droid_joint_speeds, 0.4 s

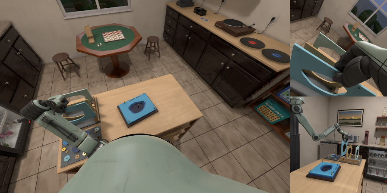R joints -52 29 100 -25 -94 30, 530 463 271, 8 2 -100, 97 22 8, 0, tips 19 46 149, 30 64 151, 9 65 149, -13 49 71. Torso joints 725. Base. Camera 103 -10 896, 59 -9 -80, -15 -99 0

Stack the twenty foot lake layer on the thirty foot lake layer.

[0.30, -0.09, 0.41, 0.18, -0.25, -0.32, 1.00, 0.000, 0.000, 0.000, 0.000, 0.000, 0.000, 0.000, 0.000, 0.000, -0.001, 0.004, -0.008, 0.000, 0.000, 0.000, 0.000]
